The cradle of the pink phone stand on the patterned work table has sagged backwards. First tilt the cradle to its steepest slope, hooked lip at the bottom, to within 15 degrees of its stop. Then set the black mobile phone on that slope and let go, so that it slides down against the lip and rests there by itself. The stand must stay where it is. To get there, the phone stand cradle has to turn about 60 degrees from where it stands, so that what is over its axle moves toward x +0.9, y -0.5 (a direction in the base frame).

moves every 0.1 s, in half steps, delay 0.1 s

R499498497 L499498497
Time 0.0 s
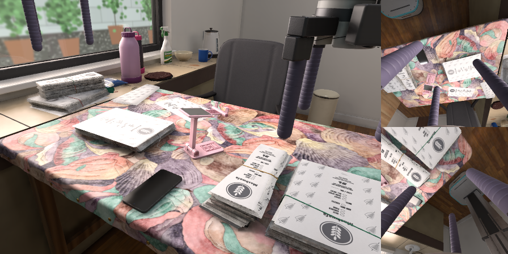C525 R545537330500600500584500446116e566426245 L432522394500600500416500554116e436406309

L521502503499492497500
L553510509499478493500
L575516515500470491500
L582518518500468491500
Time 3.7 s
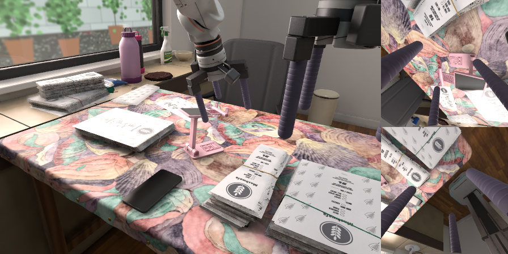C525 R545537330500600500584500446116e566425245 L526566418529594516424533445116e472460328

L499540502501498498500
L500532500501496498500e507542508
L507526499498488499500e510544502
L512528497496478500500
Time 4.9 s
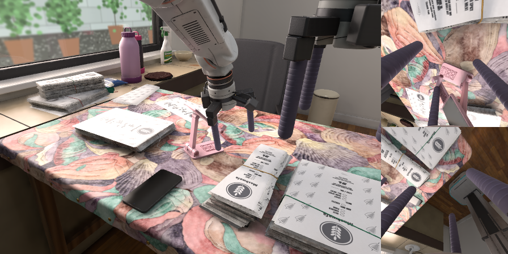C525 R545537330500600500584500446116e566425245 L531586419521596518453526415116e474483329

L494524499494472499500
L492520498496476500500
L493510497498486499500
hold
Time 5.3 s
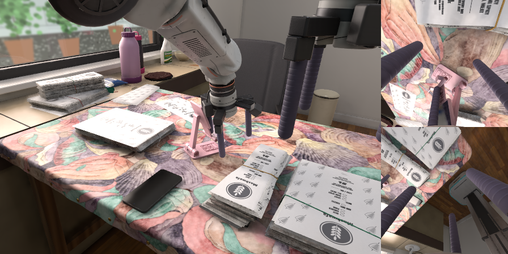C525 R545537330500600500584500446116e566425245 L530592420516597518473522406116e473490330

hold
hold
hold
Le487512514
hold
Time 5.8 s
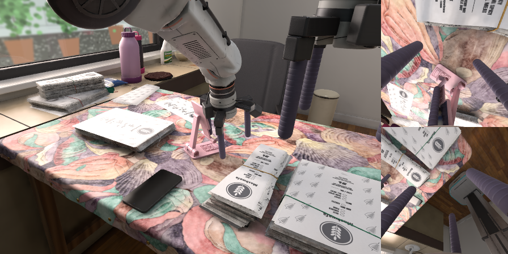C525 R545537330500600500584500446116e566425245 L530592420517597519474522406116e473490330

Le483510518
hold
Le483512517
hold
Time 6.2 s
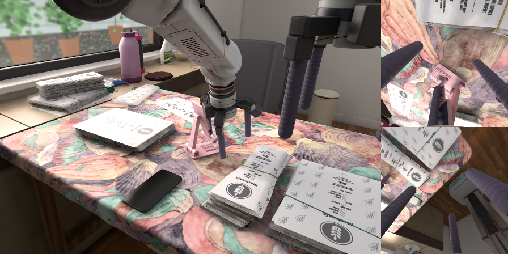C525 R545537330500600500584500446116e566425245 L530592420517597519474522406116e471489332

Le483514517
hold
Le485514513
L502484496
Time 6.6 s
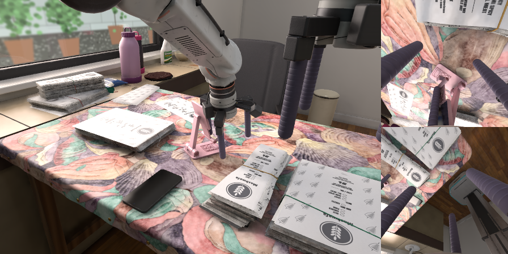C525 R545537330500600500584500446116e566425245 L530592420517597518474522406116e469488334

L506464501
L508444502502496496500
Re500506509 L505434498503492493500e499444502
L503428495504490491500
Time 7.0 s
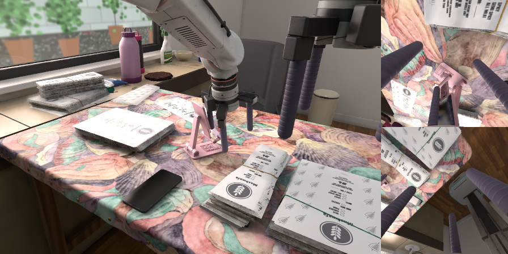C525 R545537330500600500584500446116e566425245 L532586421518597519475523406116e468483335

L499426493508486488500
L497420492509484486500
L493418490509482485500
L486424487513480482500
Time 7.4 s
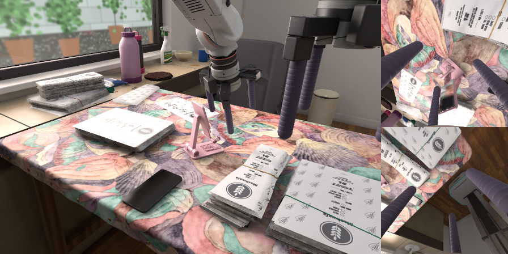C525 R545537330500600500584500446116e566425245 L532569420524593526487530405116e468461331

L479434484513478482500
L470450479514478480500
L464464474516478479500
L456482471516480481500
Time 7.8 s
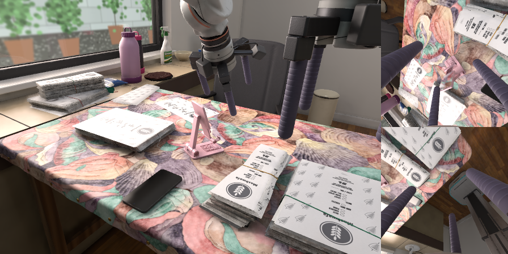C525 R545537329500600500584500446116e566425245 L528555417532586540508540409116e465441324

L453498469515482483500
L453510469515484483500
L453518469515486483500
L452524466515488483500
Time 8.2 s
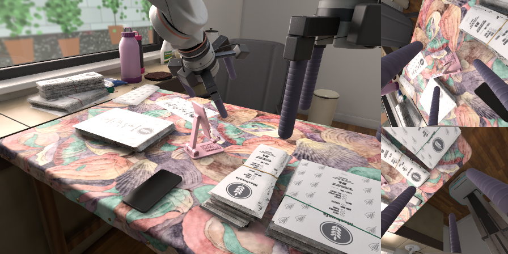C525 R545537330500600500584500446116e566426245 L517555409537574556529549417116e451430328

L450530466515488483500
L449536463517490483500
L450542461517492483500
L448546460517492482500e486556540
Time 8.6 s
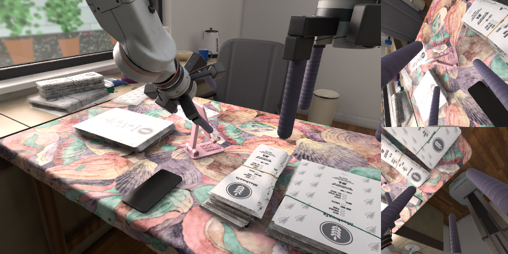C525 R545537330500600500584500446116e566426245 L507561403540563566540553425116e442434335

L444552459516492479500e501566536
L445552457516494479500
L447552458517496482500
L451552459518498480500
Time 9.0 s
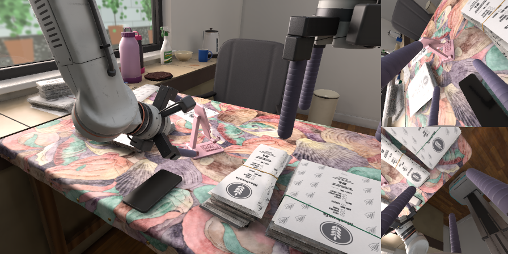C525 R545537330500600500584500446116e566426245 L496572394545549575552554434116e440447343

L453548458517500477500
L456544457517500477500e518602517
L460536459518500475500e497604521
L463528461519502474500e482604520
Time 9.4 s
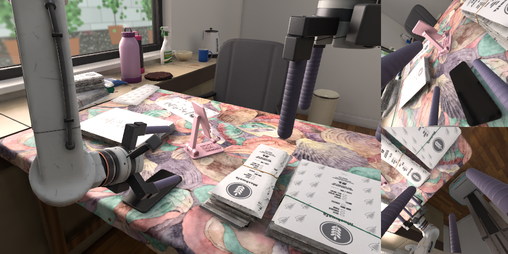C525 R545537330500600500584500446116e566426245 L485584384551531580561552441116e445467348

L475516473513502482500e487576509
L490504489e495532502
hold
hold
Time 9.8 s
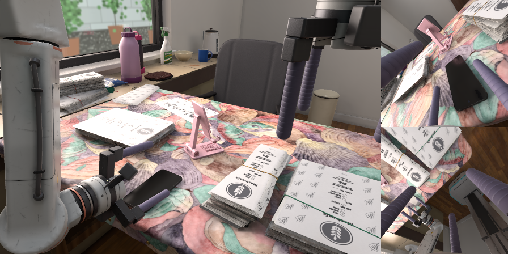C525 R545537330500600500584500446116e566426245 L480588379555518582567549444116e443482350

L500498500
hold
L500504500501498498478
L503520499504496495500
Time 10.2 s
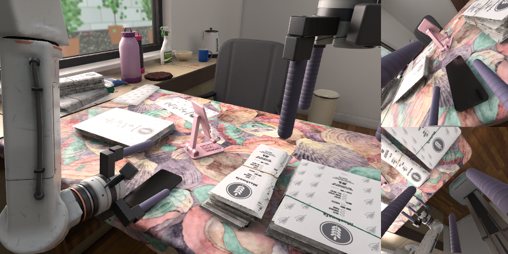C525 R545537330500600500584500446116e566426245 L480588379555518582567549444116e443482350

L503530499506496496500
L503528499
L501522498
L499516497
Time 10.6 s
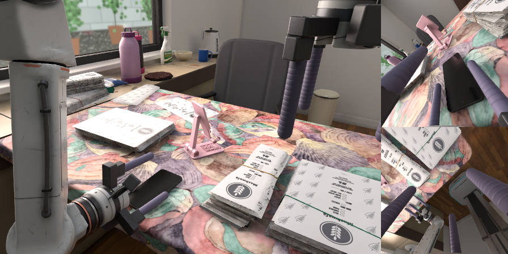C525 R545537330500600500584500446116e566426245 L481594379553514583569549447094e444490349

L499510497
hold
hold
hold
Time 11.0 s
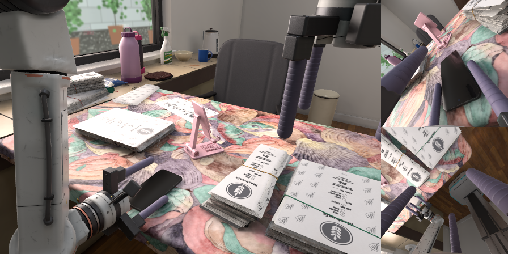C525 R545537329500600500584500446116e566426245 L480596379553513584569550448094e444492349

L501504498500500500490
L501504498500500500490
L501504498497500501490
hold
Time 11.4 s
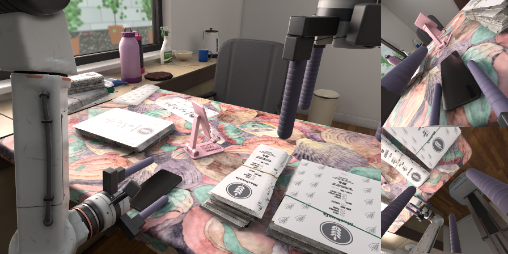C525 R545537329500600500584500446116e566426245 L481596379553513583569550448087e444492349

L498500499500500500490
L498500499500500500490
L498500499500500500490
hold
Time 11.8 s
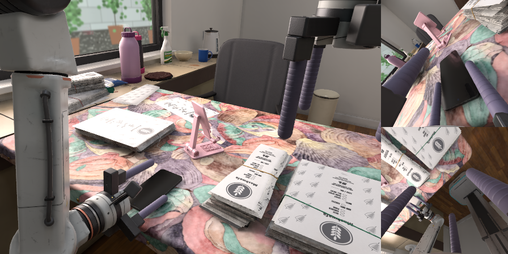C525 R545537330500600500584500446116e566426245 L481596379553514584569549448086e445492349

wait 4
L498486499
L502470501499502502500e498466504
L516460514494510508500e497434505
L531462523486516516500e481412509
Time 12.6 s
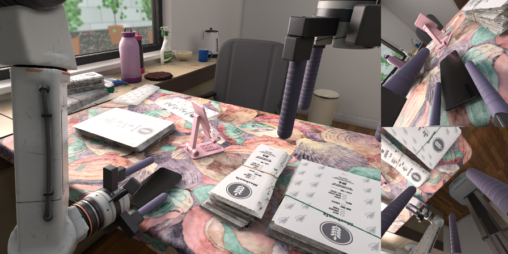C525 R545537330500600500584500446116e566426245 L481594379554515583569550447086e444489349

L537462528484516519500e472404507
L543460527484516519500e476408500
L546462524484516519500e479412493
L553460525485516522500e487416485
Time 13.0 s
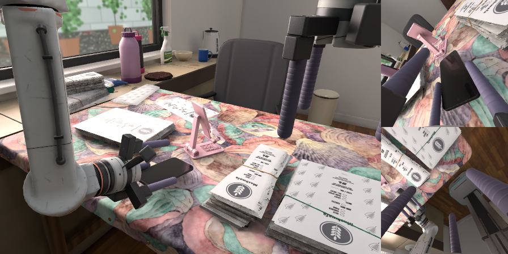C525 R545537330500600500584500446116e566425245 L489586385560531574555551434086e440469350

L554460525485516522500e493424481
L557460524486514520500e499432479
L558462523486514520500e502442477
L557462524486514520500e507450475
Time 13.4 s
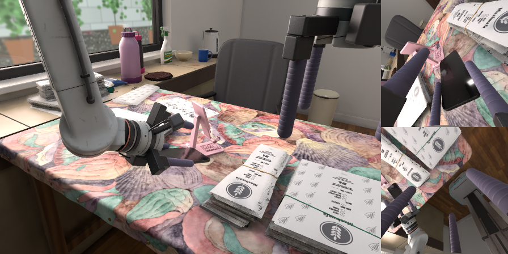C525 R545537330500600500584500446116e566425245 L501578392561549562538551423086e438451346

L556460526486512520500
L556460526485510522500
L555464528485510522500
L553466529486508520500
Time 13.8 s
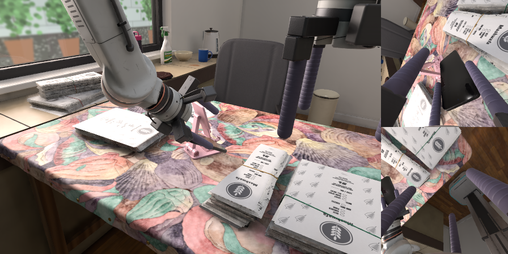C525 R545537330500600500584500446116e566426245 L516569399557566549521546414086e441439339

L546468528486508520500
L540470532487506523500
L535472534487504523500
L525476536485504522500
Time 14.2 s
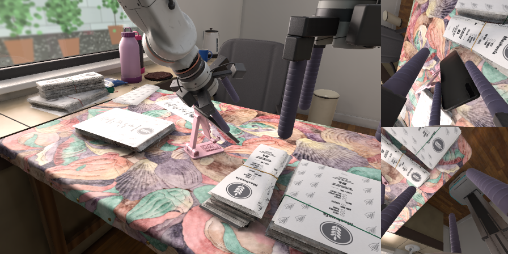C525 R545537330500600500584500446116e566426245 L526563406546580538510538408086e448439336

L515480538485504522500
L506484540486502520500
L495490540486500520500
L486494540487500518500
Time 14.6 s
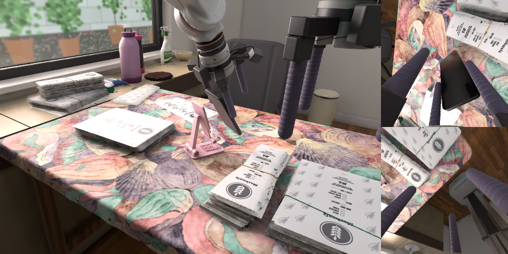C525 R545537330500600500584500446116e566425245 L529559414535589529503530405086e451445337

L480498539488500516500
L471502535489500515500
L464504534489500515500
L470502526491500509500
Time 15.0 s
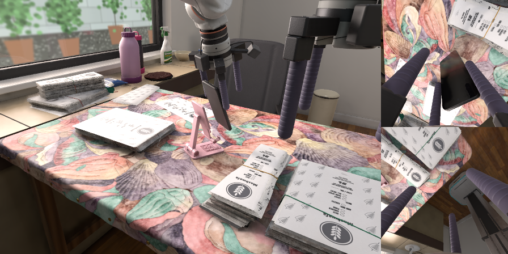C525 R545537330500600500584500446116e566425245 L526559423522596519500520402086e453457341

hold
L496496498
L498494495501500503500
hold
